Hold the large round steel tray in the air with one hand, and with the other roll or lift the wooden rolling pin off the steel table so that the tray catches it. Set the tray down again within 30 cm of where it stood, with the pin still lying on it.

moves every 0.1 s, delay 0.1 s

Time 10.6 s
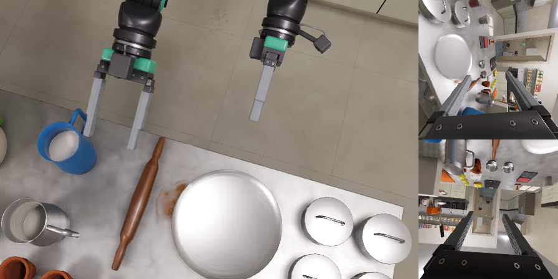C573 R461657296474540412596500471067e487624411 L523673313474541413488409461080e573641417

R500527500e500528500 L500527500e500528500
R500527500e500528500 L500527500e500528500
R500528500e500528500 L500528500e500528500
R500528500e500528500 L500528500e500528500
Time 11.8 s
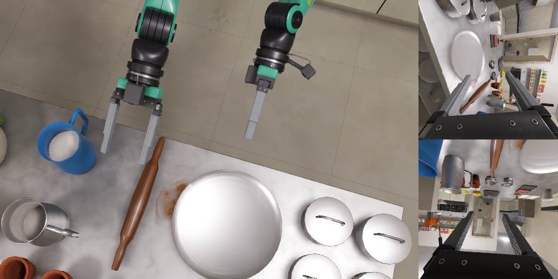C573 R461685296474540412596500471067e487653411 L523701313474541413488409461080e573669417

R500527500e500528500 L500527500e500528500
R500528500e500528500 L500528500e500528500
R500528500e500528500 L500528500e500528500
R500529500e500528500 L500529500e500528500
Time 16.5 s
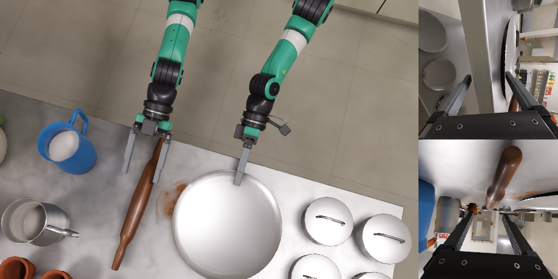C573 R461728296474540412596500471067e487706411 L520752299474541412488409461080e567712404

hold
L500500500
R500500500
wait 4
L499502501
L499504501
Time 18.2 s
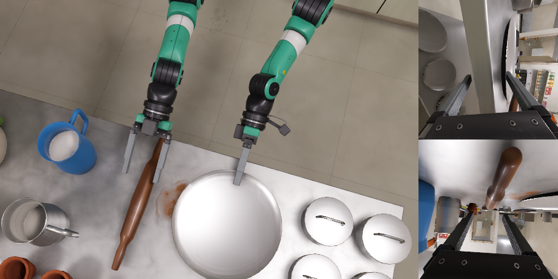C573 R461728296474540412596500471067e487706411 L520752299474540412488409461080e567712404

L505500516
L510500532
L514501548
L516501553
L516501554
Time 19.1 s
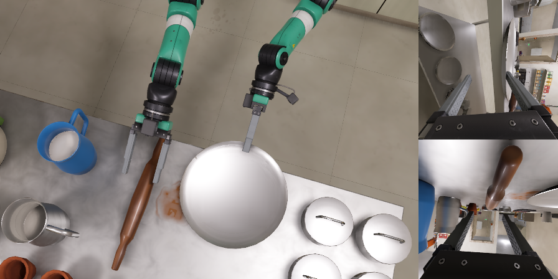C573 R461728296474540412596500471067e487706411 L527751322474539412489408463079e578727426

L494482480478500507494
L494483482479501506500
L494486486482501505494
L494488488484501505500
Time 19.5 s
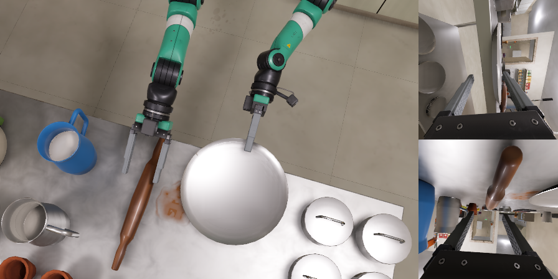C573 R461728296474540412596500471067e487706411 L526746316473514405496401486062e577726424

L494489491488501504494
L495491495492501503500
L497494499496501501494
L499497500
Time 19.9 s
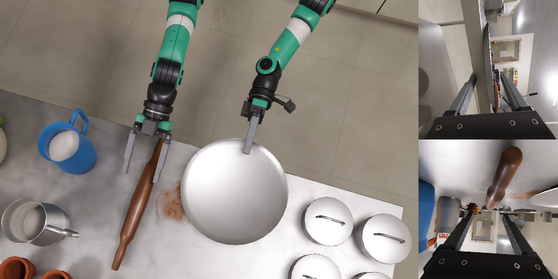C573 R461728296474540412596500471067e487706411 L524743313472502404500400498056e575724421

L500498500499500500494
L500499500500500500500
L501499500500500500494
L500500500
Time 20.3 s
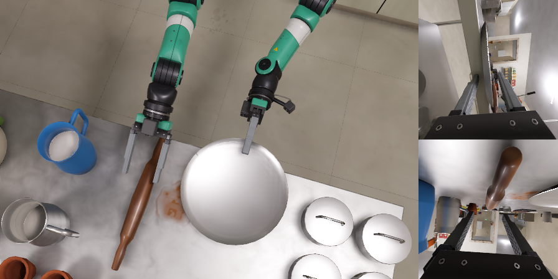C573 R461728296474540412596500471067e487706411 L524742313472500404500400500038e575724421

L500500500500500500494
hold
L500500500500500500494
hold
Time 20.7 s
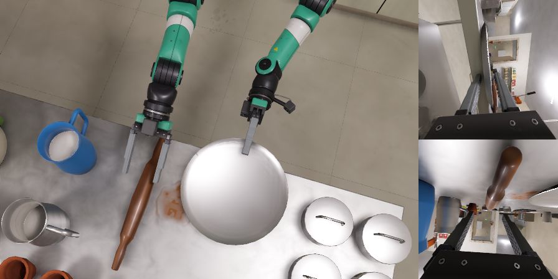C573 R461728296474540412596500471067e487706411 L524742313472500404500400500026e575724421

L500500500500500500494
hold
L500500500500500500494
hold
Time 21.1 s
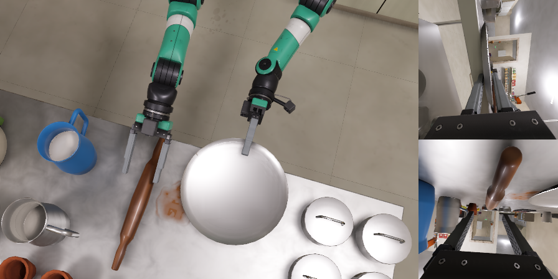C573 R461728296474540412596500471067e487706411 L524742313472500404500400500014e575724421

R500501500 L500499500500500500495
R501506499 L501493500
R501512499 L501487500500500500495
R502517498501499500500 L501478500
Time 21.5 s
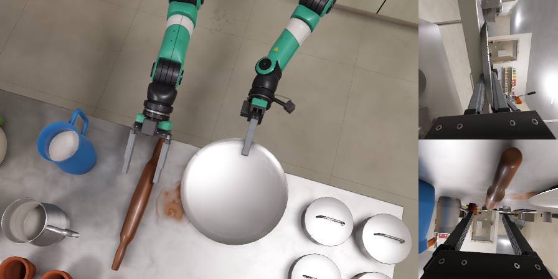C573 R461729296474540412596500471067e487706411 L524742313472501404500400499014e575724421

R502518498 L500472500498500501500
R501519498501499499500 L500468500
R501519498501500499500 L500467500
R501519498501500499500 L500470500
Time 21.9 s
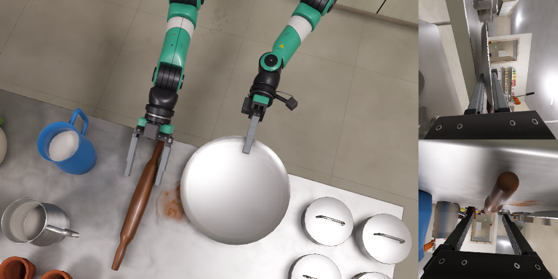C573 R461734296474541412596500472067e487705410 L524735313472501404500400499014e576725422

R501517498 L500475501498500500500
R501512499 L500483501
hold
hold
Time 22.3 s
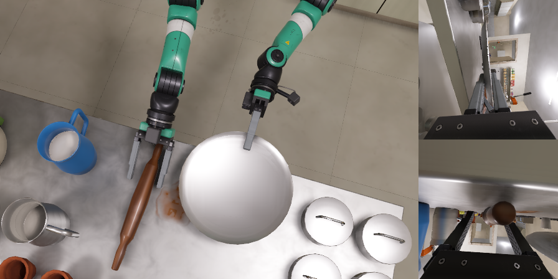C573 R461740295475542413596500472067e487704409 L524727313472500404500400500014e577725423

R500501500501500500493
hold
hold
hold
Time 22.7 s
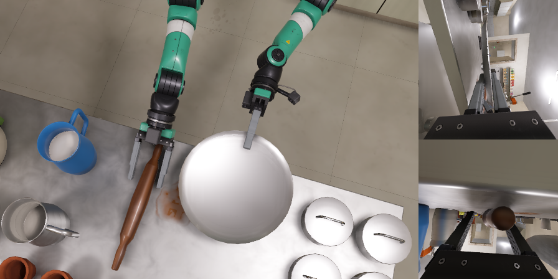C573 R462740295475542413596500472060e487703409 L524727313472500404500400500014e577726423

R500500499500500500494
hold
R500500499500500500494 L500498500498500501500
hold
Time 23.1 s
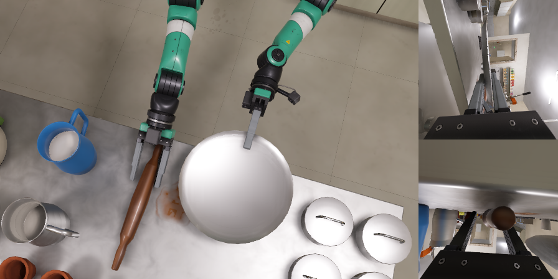C573 R462740295475542413596500472054e487703408 L524727313472500404500400500014e577726423

R500500500500500500494
hold
R500500500500500500494
hold
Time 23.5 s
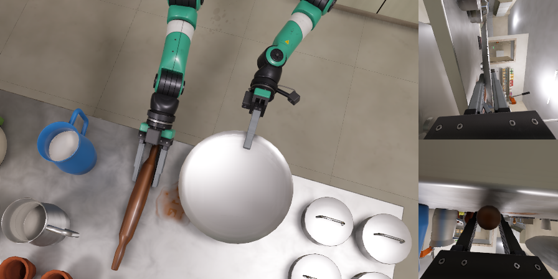C573 R462740295475542413596500472042e487703408 L524727313472499404501400501014e577725423

R500500500500500500494
L501498500
R500500500500500500494
hold
hold
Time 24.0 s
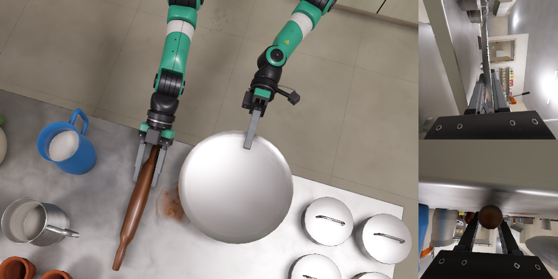C573 R462740295475542413596500472037e487703408 L524727313472499404501400501014e577725423

hold
hold
hold
L501497500
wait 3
R500499500499500500500
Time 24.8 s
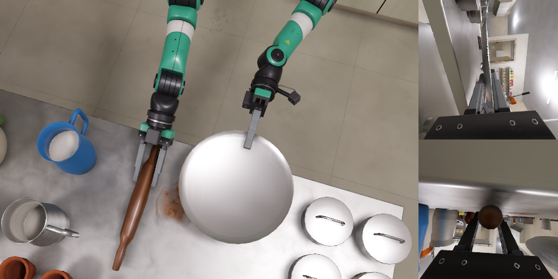C573 R462740295475542413596500472037e487703408 L524726313472499404501400501014e577726423

R500492500497500501500
R500484500495500501500
R500477500493499502500 L500498500
R501475499493499502500
R503475500493500502500
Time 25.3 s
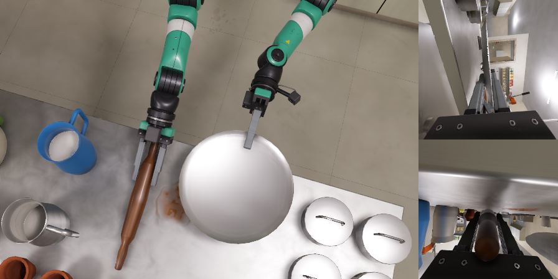C573 R462737295475539412596500472037e487705410 L524727314472499404501400501014e577726423

R506474500493499502500
R516472501495494501500
R528469502496488501500
R541465503498482500500
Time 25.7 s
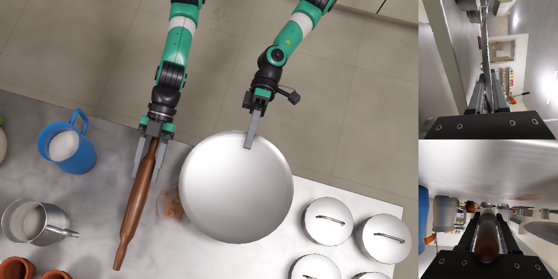C573 R464728296477532408597500475037e488709413 L524727313472499404501400501014e577725423

R550463504498478500500
R555464505498476500500
R558468505498475500500
R558479506498475500500
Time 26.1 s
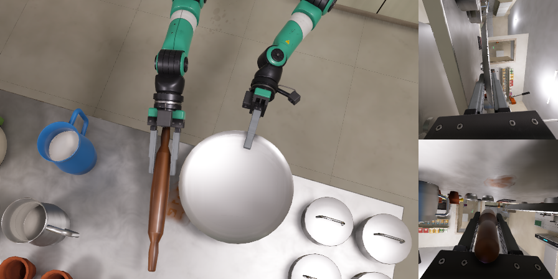C573 R477718297495531405600500494037e488710415 L524726313472499404501400501014e577725423

R559490506499475500500
R558500507499475500500
R557506507499476500500
R550509507499479500500
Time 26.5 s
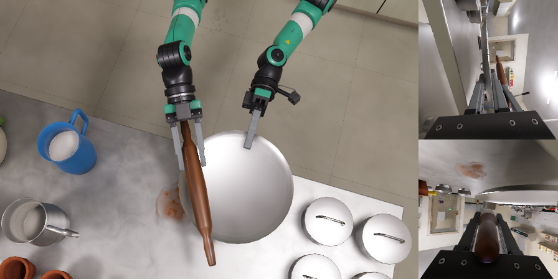C573 R495714299520531407598500521037e489711415 L524726313472499404501400501014e577725423

R542510505499482500500
R528513504500488500500
R516515502
R506513501
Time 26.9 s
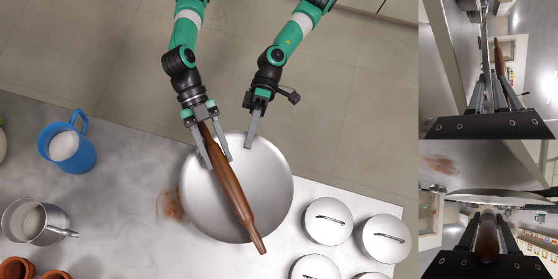C573 R510717301540530413591500542037e490710414 L524726313472499404501400501014e577725423

R502508500
hold
hold
hold
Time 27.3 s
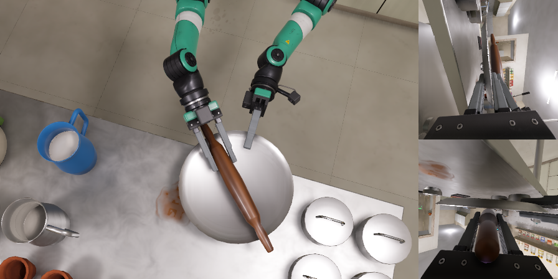C573 R511720301541531414590500543037e491710414 L524726313472499404501400501014e577725423

R500503500499500499490
R499507499
R499511499
R499512499
R499508499
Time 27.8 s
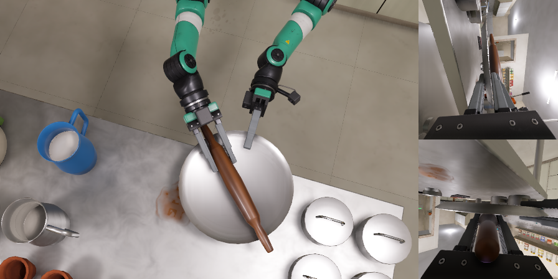C573 R511722301542530414590500543037e491711415 L524727313472499404501400501014e577725423

R500506500500500500510
R500503500
hold
hold
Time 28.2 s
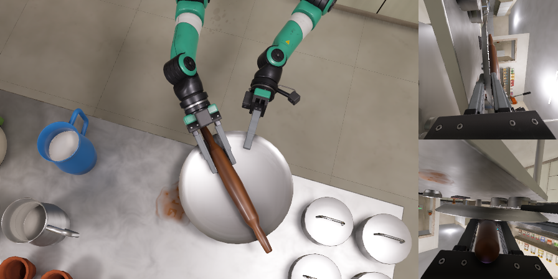C573 R511724301541530414590500543047e491711415 L524727313472500404500400500014e577725423

R500500499500500500507
hold
R500499500
R498495505498500499500
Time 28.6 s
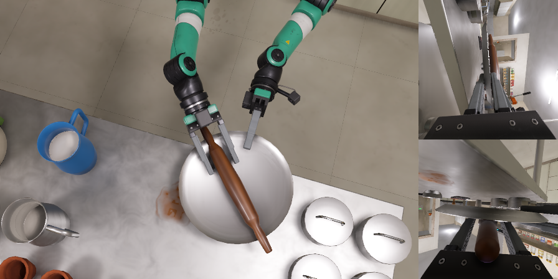C573 R511724301542530414590500543054e491711415 L524727313472500404500400500014e577725423

R495490511497500499500
R491486516496500498500
R489486519496501498510
R484487523495503498500
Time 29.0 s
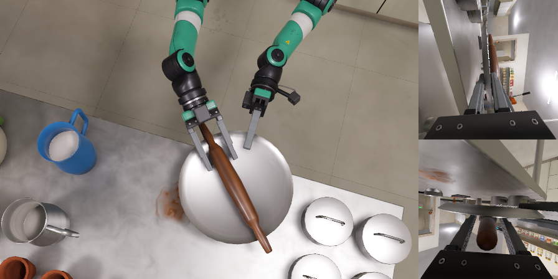C573 R509721305542527413590500543054e490714419 L524727313472499404501400500014e577725423

R479490527494505498518
R473493531493507497500
R471494532493508497508
R469495533493508497500
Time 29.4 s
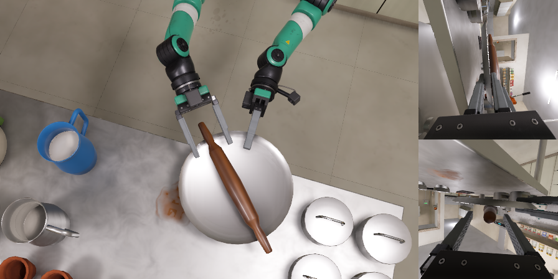C573 R503718313537521410592500538078e489721429 L524727313472499404500400500014e577725423

R471495531493508497500
R479497523
R488498513
hold
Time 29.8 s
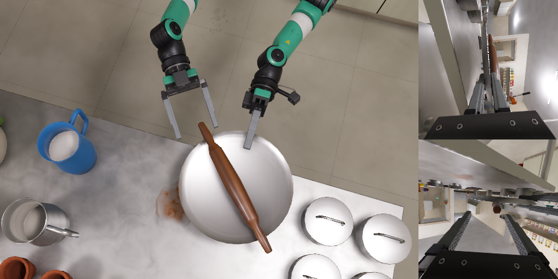C573 R494717323531514406595499531080e488725438 L524727314472499404500400500014e577725423

R499499500499501500500
hold
hold
hold
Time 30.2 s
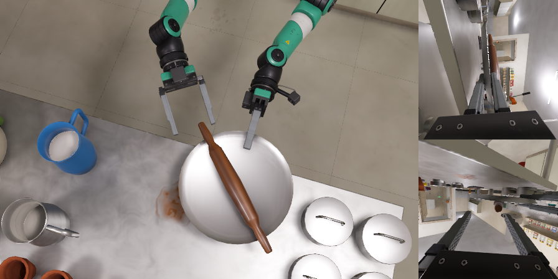C573 R494717323530513405595500530080e489726438 L524727313472499404500400500014e577725423

L501502500
L501507500
L501514500
L501519500
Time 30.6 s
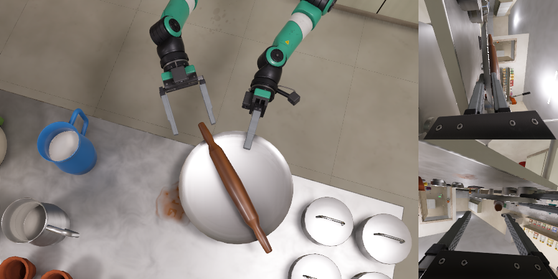C573 R494717323530513405595500530080e489726439 L524728313472499404501400501014e577725423

L500521500
L500522500
L500520500
L500517500
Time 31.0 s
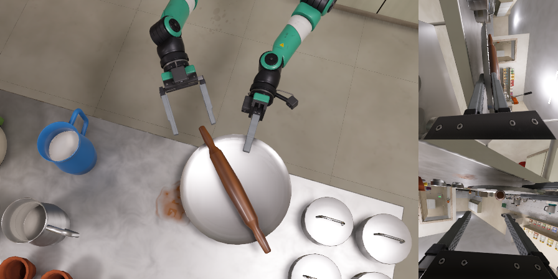C573 R494717323530513405595500530080e489726438 L524735313472499404500400501014e576725422

L500512500499500500500
L500508500
L500505500
L500503500
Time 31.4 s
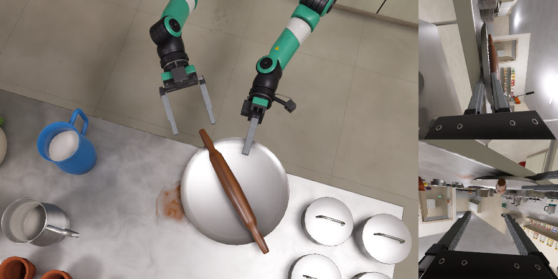C573 R494717323530513405595500530080e489726438 L524741313472500404500400500014e575724421

hold
hold
hold
L501497501
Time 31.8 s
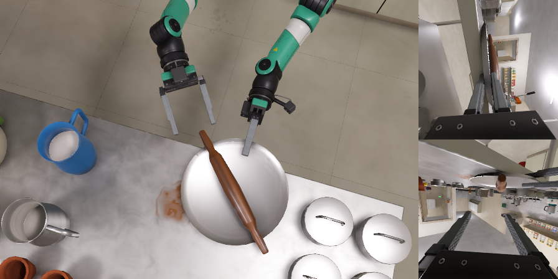C573 R494717323530513405595500530080e489726438 L524742313472500404500400500014e575724421

hold
hold
L500498501500500500526
hold
L500498503
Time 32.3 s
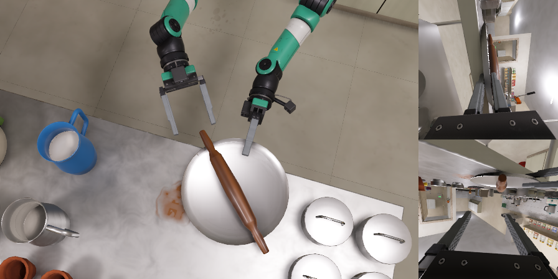C573 R494717323530513405595500530080e489726438 L525742313472500404500400500021e575724421

L501499506
L504496515500500500500
L507492524
L509489532
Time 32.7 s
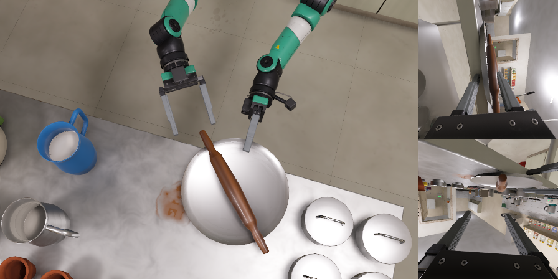C573 R494717323530513405595500530080e489726438 L525740317472500404500400500040e577726425

L510488535
L509487531
L507486524
L504486513
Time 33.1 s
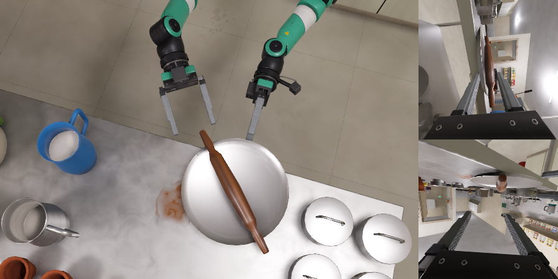C573 R494717323530513405595500530080e489726438 L528737327472500404500400500040e583730434

L501488502
L498492493
L496495487
L496498484
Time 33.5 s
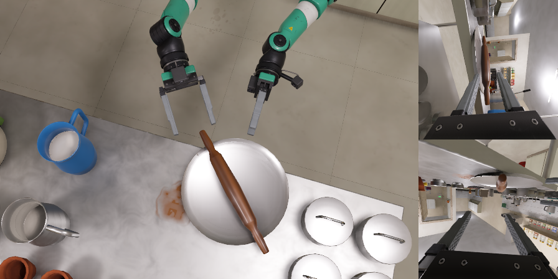C573 R494717323530513405595500530080e489726438 L528734327472500404500400500040e583730434

L495499482
L494500480
L493500477
L492500475
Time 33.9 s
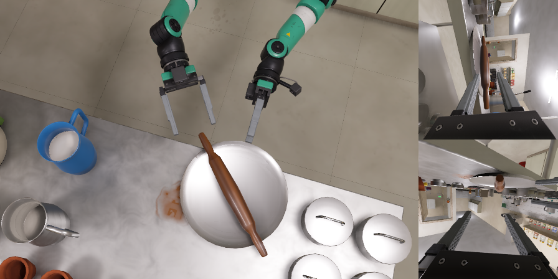C573 R494717323530513405595500530080e489726439 L526733321472500404500400500040e580728429

L493500474
L493500476
L494500482
L499498498
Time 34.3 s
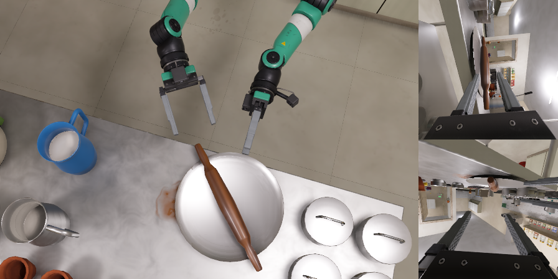C573 R494717323530513405595500530080e489726439 L524733313472500404500400500040e576725422

L505495516500500500517
L510492532
L512489540500500500540
L512486542
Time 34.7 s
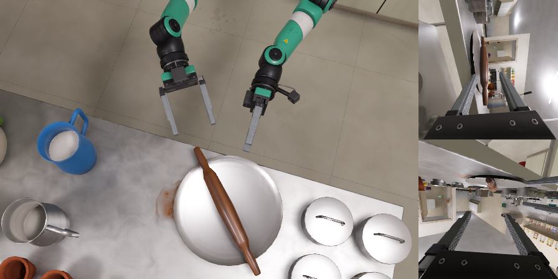C573 R494717323530513405595500530080e489726438 L526732318472500404500400500058e578727425

L512485540
L509489530
hold
L502497506
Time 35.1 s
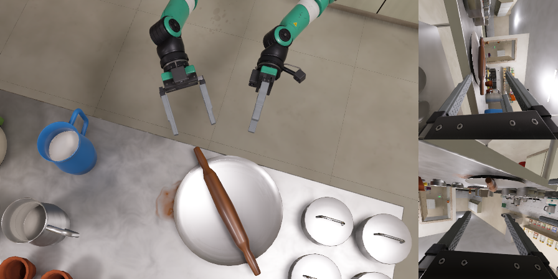C573 R494717323530513405595500530080e489726438 L529728330472500404500400500080e585730436

hold
hold
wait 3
L499501500
hold
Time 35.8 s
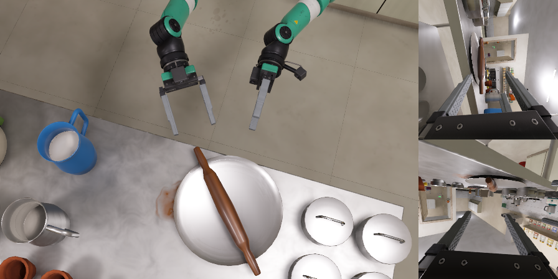C573 R494717323530513405595500530080e489726438 L529728331472500404500400500080e586730437

hold
hold
hold
hold
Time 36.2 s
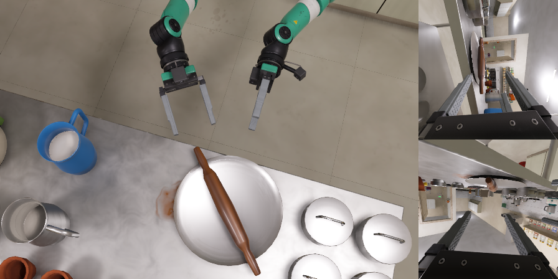C573 R494717323530513405595500530080e489726438 L529728331472500404500400500080e586730437

hold
hold
hold
hold
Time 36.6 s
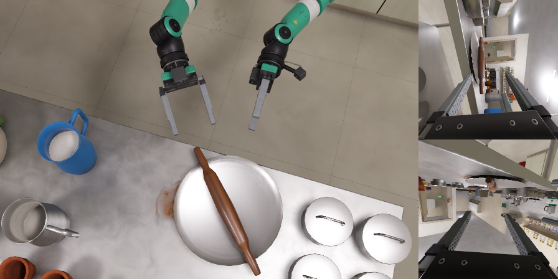C573 R494717323530513405595500530080e489726438 L529728331472500404500400500080e586730437

hold
hold
hold
hold
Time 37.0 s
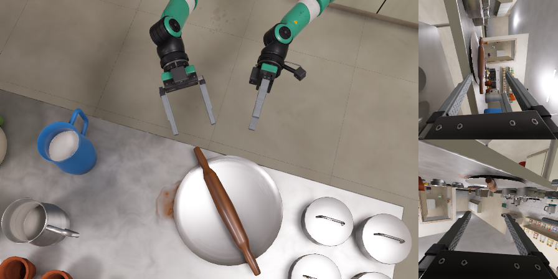C573 R494717323530513405595500530080e489726438 L529728331472500404500400500080e586730437

done
